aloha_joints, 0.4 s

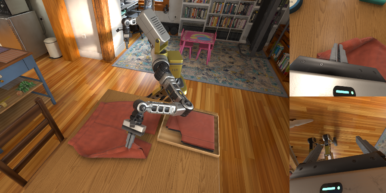R joints -2 122 22 115 126 -92 32, 327 -332 221, 0 0 -100, 0 -100 0, 110. L joints 118 118 -96 104 53 -83 44, 262 699 130, 30 57 -77, 88 -47 0, 4. Torso joints 234. Base. Camera 189 1140 840, -2 -75 -66, -100 2 0
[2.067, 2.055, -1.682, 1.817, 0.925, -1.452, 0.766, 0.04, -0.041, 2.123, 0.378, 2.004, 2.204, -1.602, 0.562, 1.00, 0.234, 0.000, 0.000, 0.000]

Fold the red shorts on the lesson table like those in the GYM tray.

[2.063, 2.035, -1.692, 1.815, 0.928, -1.446, 0.781, 0.00, -0.059, 2.136, 0.390, 1.998, 2.211, -1.591, 0.556, 1.00, 0.234, 0.000, 0.000, 0.019]
